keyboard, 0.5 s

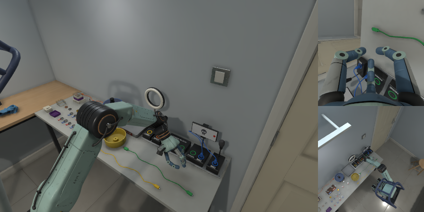R 105 711 571, 50 72 -48, -31 67 67, 28, tips 0 -22 147, 19 11 146, -19 11 147. Base. Camera 818, 0 54 84, 100 1 0

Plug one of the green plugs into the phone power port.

> a24 f30 s30 k12 q11 j2 x1
